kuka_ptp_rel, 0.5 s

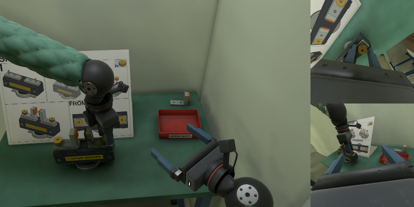R joints -21 15 11 125 90 -52 110, 552 -247 1076, 66 75 -7, 75 -66 4, 110. L joints 81 22 -113 109 72 -68 -133, 607 -45 992, 0 0 -100, -70 -72 0, 34. Torso joints 945. Camera 160 -253 1539, 74 10 -66, 15 -99 2

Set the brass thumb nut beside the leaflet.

L: PTP_REL {A1 0.13, A2 -0.07, A3 -0.15, A4 -0.01, A5 0.01, A6 -0.03, A7 -2.73}
L: GRIP(0.2)
